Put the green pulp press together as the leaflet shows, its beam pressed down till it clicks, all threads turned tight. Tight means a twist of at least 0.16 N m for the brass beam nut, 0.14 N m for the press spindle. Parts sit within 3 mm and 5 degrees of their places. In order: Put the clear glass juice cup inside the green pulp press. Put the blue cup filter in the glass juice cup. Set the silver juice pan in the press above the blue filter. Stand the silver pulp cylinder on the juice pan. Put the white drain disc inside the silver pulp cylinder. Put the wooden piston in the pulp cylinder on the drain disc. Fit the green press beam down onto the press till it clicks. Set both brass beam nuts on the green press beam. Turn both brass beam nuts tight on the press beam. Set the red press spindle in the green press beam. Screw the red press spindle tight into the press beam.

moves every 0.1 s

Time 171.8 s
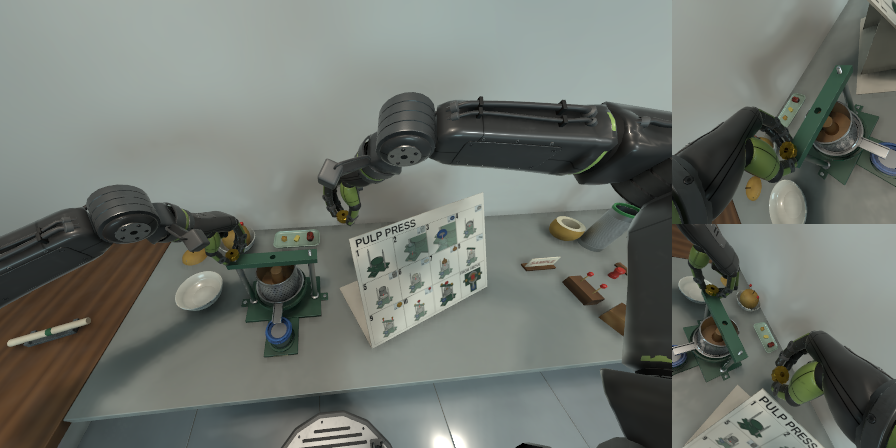C543 R504581336505600503440501580023t515525624i524563625m506564625r490543556l478542551e590533301 L441604330500600502458502409022t515475624i524437625m506438626r490457556l478458551e372567258

R469513497500519501500e457489515
R469517497500519501500
R472526498500517500500
R476533498500514500500 Lt501486497
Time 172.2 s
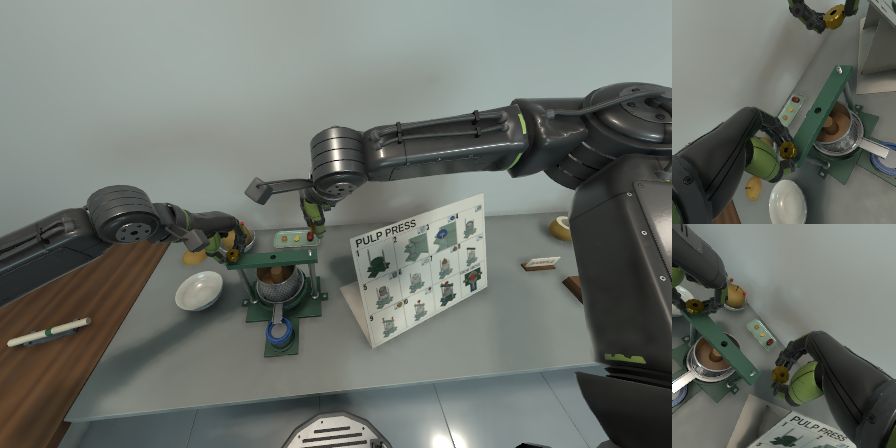C543 R489590335505600502467500595023t515525624i524563625m507564625r490543556l478542551e572531307 L441604330500600502458502409022t516475624i524437625m506438626r490457556l478458551e372567258

R486531498500509500500
R496524498
R502513499
R502504499
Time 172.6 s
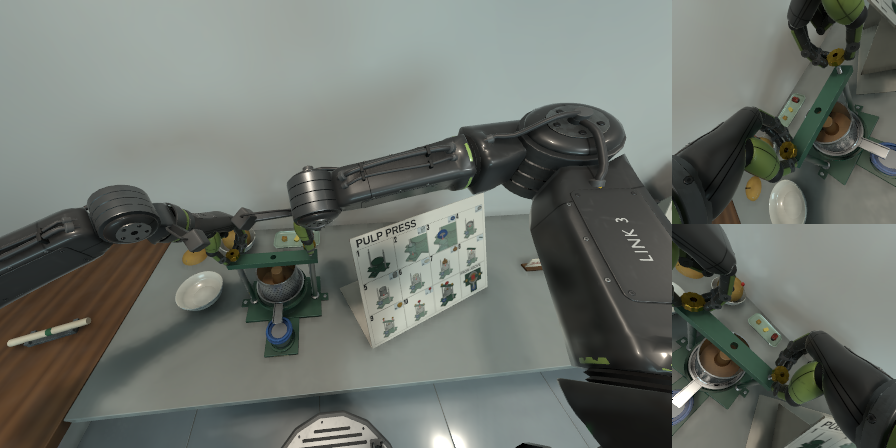C543 R485601335505600502475500597023t515525624i524563625m507564625r490543556l478542551e565536310 L441604330500600502458502409022t516475624i524437625m506438626r490457556l478458551e373567258

hold
hold
Rt501510497i499497499
hold
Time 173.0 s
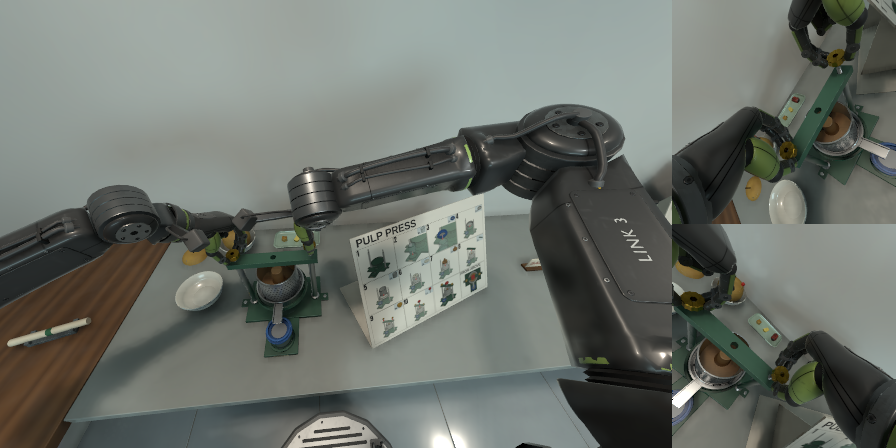C543 R485601335505600502475500597023t515525624i524563625m507564625r490543556l478542551e565536310 L441604330500600502458502409022t516475624i524437625m506438626r490457556l478458551e373567258

hold
hold
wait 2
R502499500
hold
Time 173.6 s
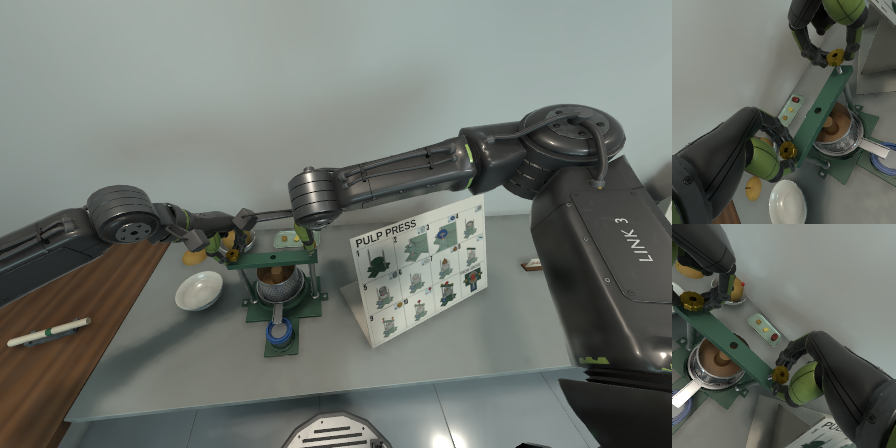C543 R485601335505600502475500597023t516525624i524563625m507564625r490543556l478542551e565536310 L441604330500600502458502409022t516475624i524437625m506438626r490457556l478458551e372567258

R502499499
hold
hold
R501504499500500502500
R500509498500500504500e502505501
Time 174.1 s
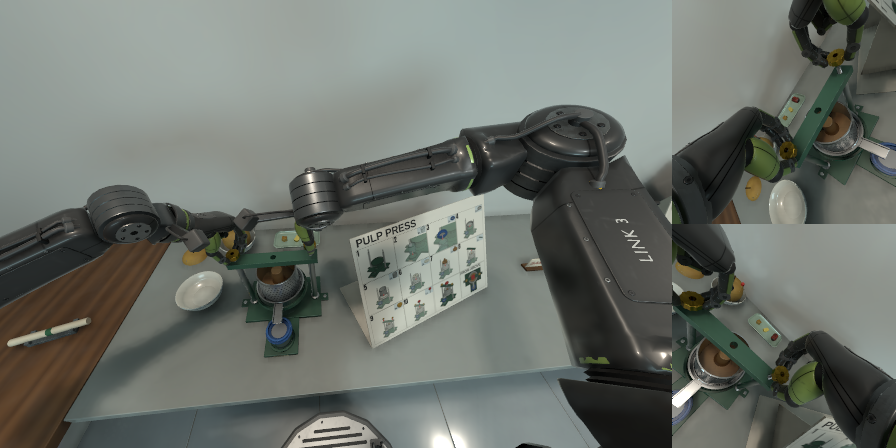C543 R485602335504600502475499597023t516525624i524563625m507564625r490543556l478542551e566537311 L441604330500600502458502409022t516475624i524437625m506438626r490457556l478458551e373567258

R500510499
R501508499
R501505499t499510498
hold
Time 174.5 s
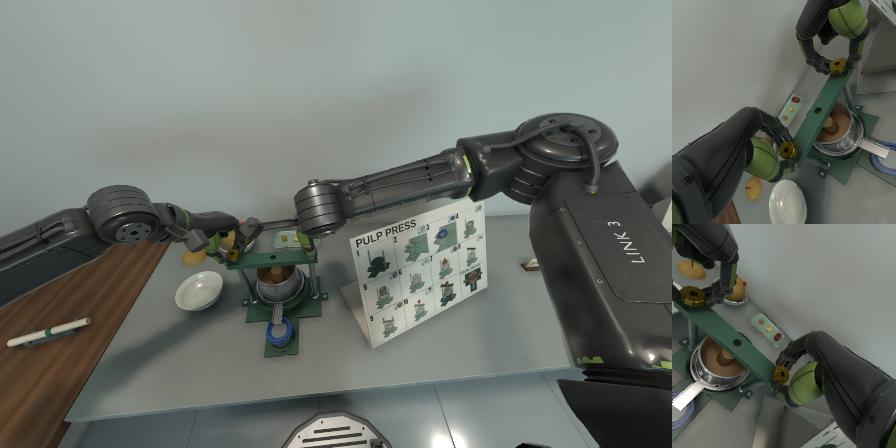C543 R485606335502600502475499597023t516526624i524563625m507564625r490543556l478542551e566539311 L441604330500600502458502409022t516475624i524437625m506438626r490457556l478458551e372567258

R501500499m499493497
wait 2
R502500499500519500500t500512498i499495499m500492497 L501501499500518501500
R502500499500538500500t500513497 L501501499499536501500t500486497m501505498
R501500499500546499500e458501502 L500501499499544500500
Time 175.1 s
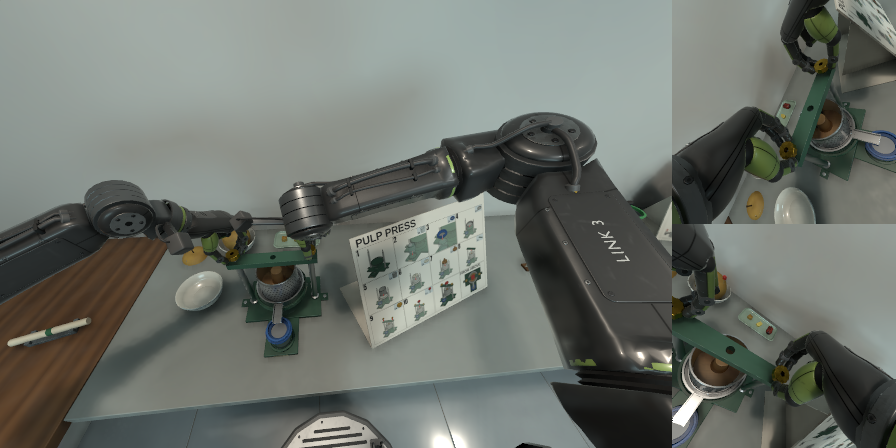C543 R485606335502600502502498600023t515526624i523563625m506564624r490543556l478542551e558539312 L441604330500600501436501424022t516474624i524437625m506438626r490457556l478458551e372568258

R501500499500547500500 L501501499500546500500
R502500500501548500500 L501500498500547500500
R502500500500550500500e462519500 L501500499500550500500e516505529
R502500500500553500500 L501501499500552499500
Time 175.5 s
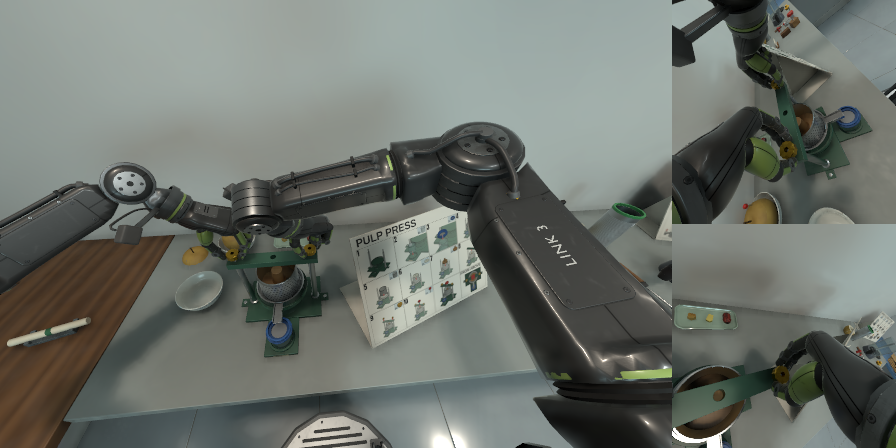C543 R485605335502600501568498573023t514526624i523563625m506564624r490543556l478542551e542543312 L442604330500600501401501484022t516474624i524437625m507437626r490457556l478458551e377569267

R502500499500554499500e465511494 L500500499500553500500
R502500499500553499500e465496490 L500500499500553500500
R501500498500554500500e467491488 L500501499500554500500
R501500498500545500500t500508498i500497499m500495498e476494490 L501501499499545500500t499492498i499506498m500503498e528493530
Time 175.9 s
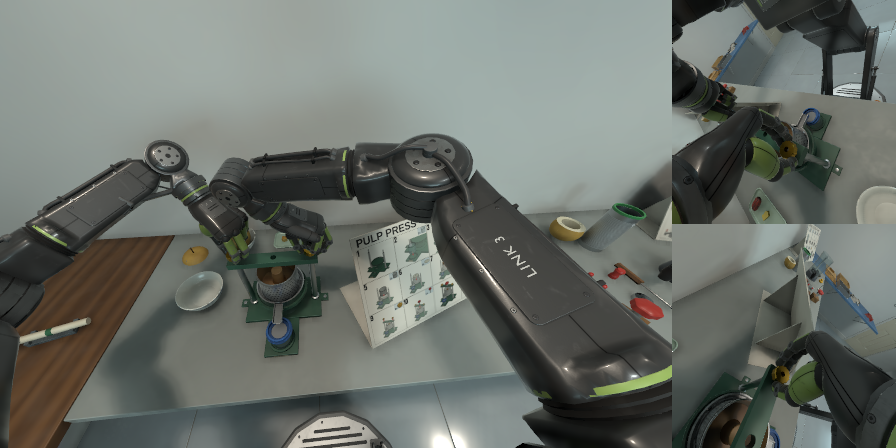C543 R486606334503600501600497500023t514526624i523563625m506564624r490543556l478542551e528543308 L441604329502600501420501560022t516474624i524436625m507437626r490457556l478458551e390570282

R501499499500524501500t500501500i500499500m500499500 L501500499499525501500t500499500i500501500m500501500
R500499499500507501500t500498500i500502500m500502500 Lt500502500i500498500m500498500e505493505
Rt500496500i500504500m500503500 Lt500504500i500497500m500496500
Rt500495500i500509500m500506500r500499501l500499501 Lt500506500i500493500m500490500r500501501l500501501
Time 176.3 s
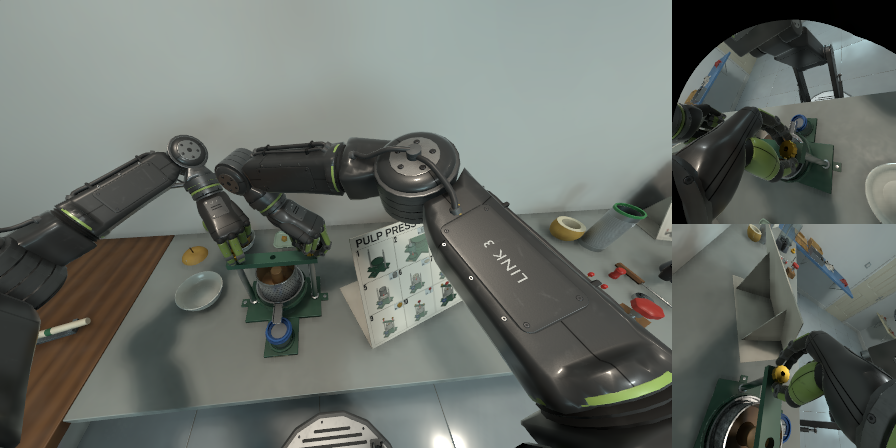C543 R485605334503600500598497479027t514524624i524565625m506566625r490543556l478542551e525543307 L441604329501600499435501576027t516476625i524434625m507435626r490457556l478458551e393567286

Rt501497500i500509500m500507500r500500503l500499504 Lt499505500i500493500r500503503l500500503
R502499499t501499500i500505500m500504500r500499504l500499503 Lt499501500m500495500r500502506l500501503
Ri500501500r500498507l501499506 Li500499500m499500500l501502506
Lr500500503
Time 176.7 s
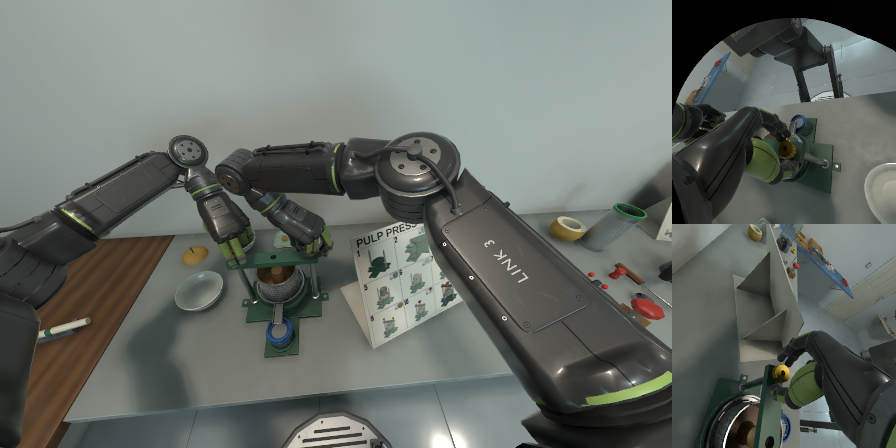C543 R486605334503600500598497479037t515521624i524573625m506572625r490542561l478540555e525543307 L441604329501600499435501576037t515480625i524427625m507427626r490460561l478460555e394567286

Ri500499500r500500503l501499504 Lr500500502l500500503
Rr500500502 Lr500500502l500500502
Lr500500502
Lr500500502
Rr500499501 Lr500500502
hold
L502499499
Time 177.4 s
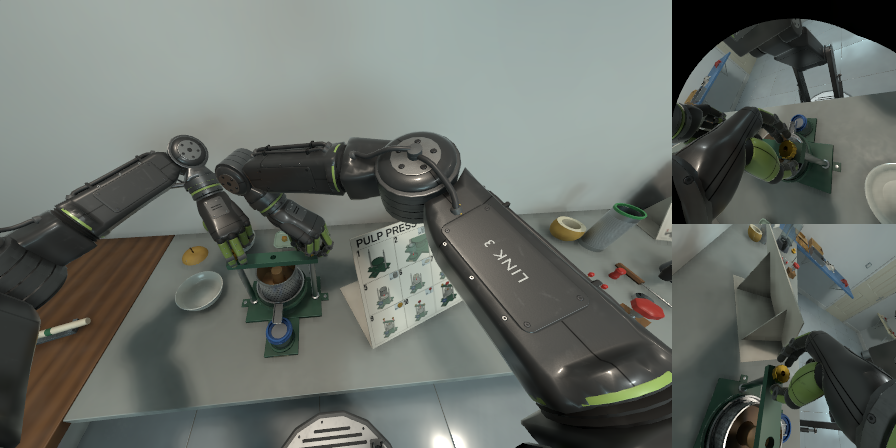C543 R486605334503600500598497479036t515521624i524572625m506572625r490540565l479539559e525543307 L441604329501600499435501576036t515479625i524428625m506428626r490460565l478461559e394567286

hold
Ll500500501
hold
hold
R502499498501478500500e509502504 L501499499500479501500
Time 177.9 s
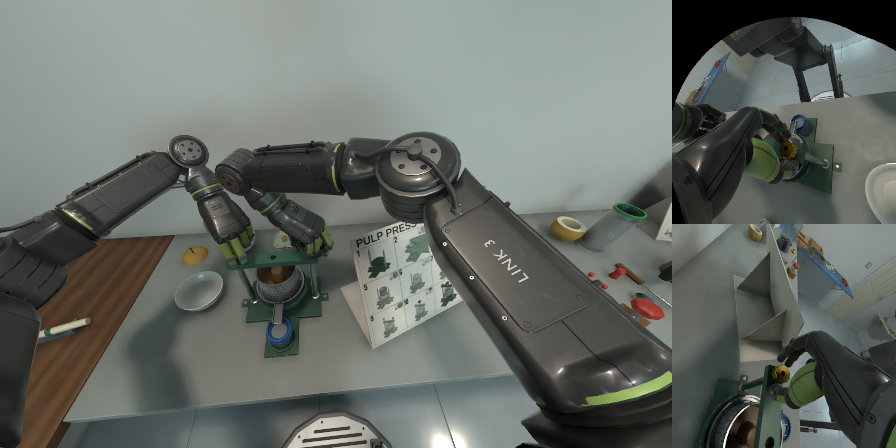C543 R486605334503600500598497479036t515521624i524572625m506572625r490540566l479539559e525543307 L442604329501600499435501576036t515479625i524428625m506428626r490460566l478461560e394567286

R502498498501455501500e522504509 L501499499500458501500
R501497498501448501500e528507511 L500498498501450501500
R501498498501447501500 L500498498500449500500
R501499499500447500500e534503508 L501498499500449500500
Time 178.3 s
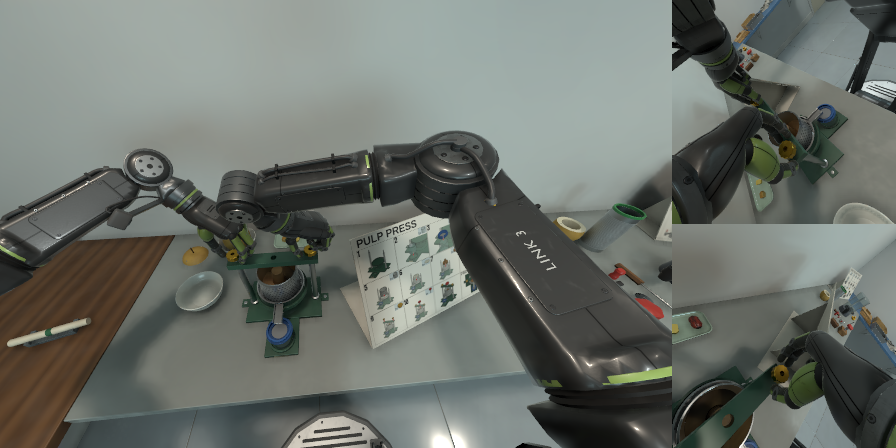C543 R486605334501600502581498559036t515521624i524572625m506572625r490540566l479539559e537544311 L441605329500600499400500507036t515479625i524428625m506428626r490460566l478461560e382567273

R502499500500448500500 L501499499500450500500
R502499500500450500500 L502499499501451500500
R501499499501451500500e538491500 L502499499501453500500
R501499498500453500500 L501498499500456499500
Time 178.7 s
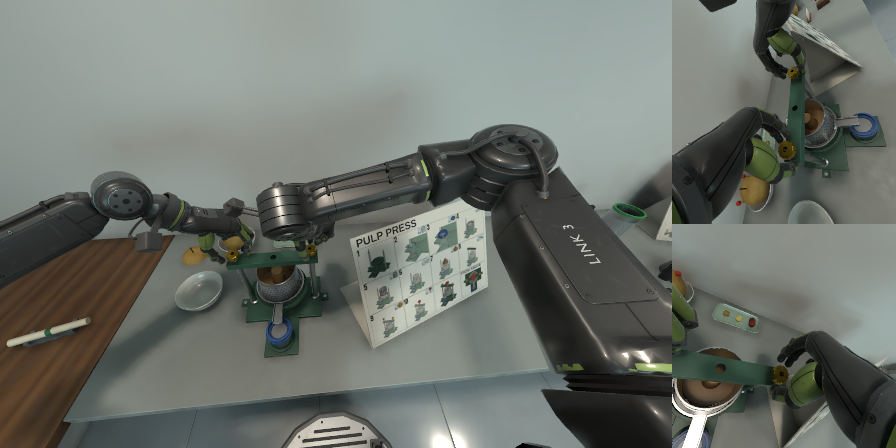C543 R485605334501600502518498598036t515521624i524572625m506572625r490540566l479539559e554542313 L441605329499600500421500439036t515479625i524428625m506428626r490460566l478461560e373565260

R501499498500455500500 L501498499500457499500
R501499499500455500500e542503496 L501499499500457500500
R502500500499453500500 L501499500500456500500
R502499500499453500500e538506493 L501499500500455500500
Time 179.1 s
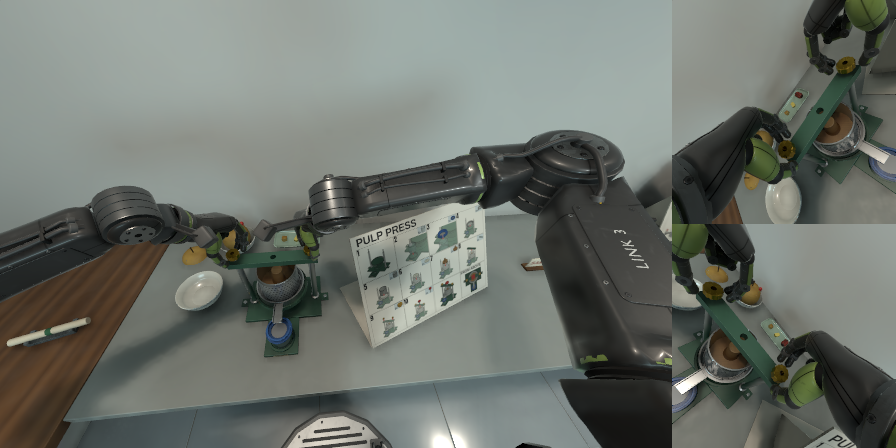C543 R485606334502600501450500587036t515521624i524572625m506572625r490540566l479539559e572543311 L441605330500600500474500403036t515479625i524428625m506428626r490460566l478461560e373564259

R502499499500456501500 L502499500500455500500
R501499499500459501500 L501498500500457500500
R501500500499462501500 L501499499500459501500
R500499500500464501500 L500499499500460501500
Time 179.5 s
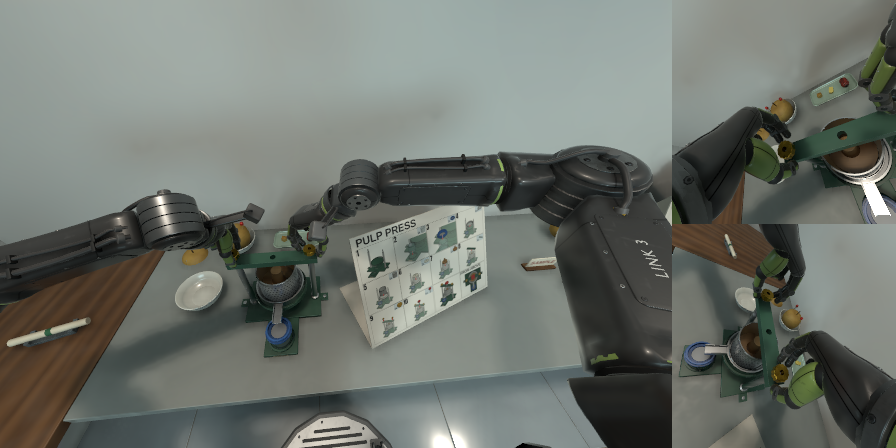C543 R485606334501600500412501548036t515521624i524572625m506572625r490540566l479539559e581547309 L441604330501600501530501405036t515479625i524428625m506428626r490460566l478461560e379565271

R501499499500463500500 L501499500500460501500e527497535
R501499499500461500500e494531505 L501500499499457501500e528483534
R501499499500459500500 L501499498499455501500
R501500499501459500500e488516504 L501498499499452501500e532462528
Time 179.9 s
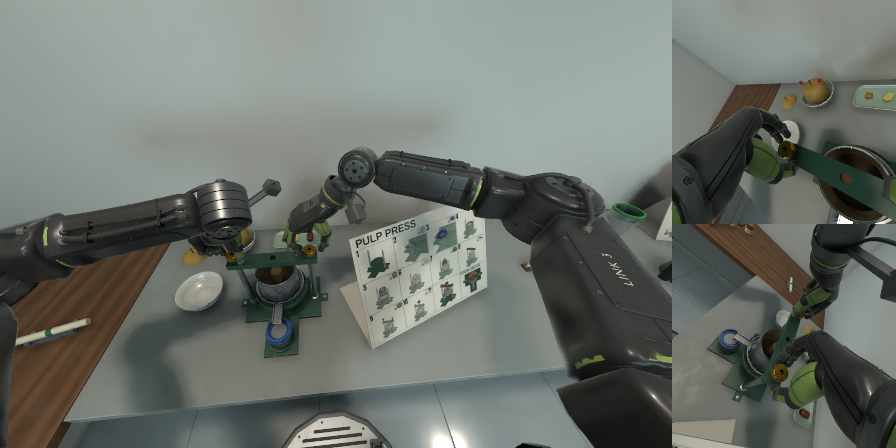C543 R485607334502600499401502485036t515521624i524572625m506572625r490540566l479539559e578558311 L441605329500600501586501448036t515479625i524428625m506428626r490460566l478461560e391561285

R500500498501460501500 L501500499499450500500e533450523
R499498499500461500500 L499497499500449500500e532459517
R500499498500464500500t500504500i500495500m500496500 L500499498500453500500t500495500i500505500m500506500e529471513
R500498498500478500500 L500498499500471500500
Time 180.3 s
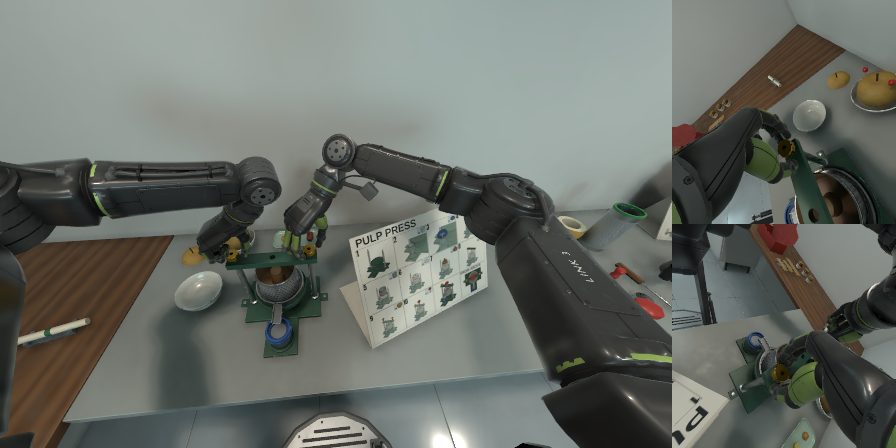C543 R485606333501600499423501436032t515523624i524570626m506570625r490540566l479539559e566562313 L441605329499600501599501517031t515477625i524431626m506431626r490460566l478461560e404543292

R500499499t500504501i500495500m500496501 L501498499500490500500t500495500i499506500m500506500
R500500499501499500500t500503501i500495500m500496501 L501499498t500495500i499506500m500501500
Rt500504500i500495500m500495500 Lt500496500i500506500
Rt500501500i500497500m500494500 Lt500499499i500502499m500502499e502497500
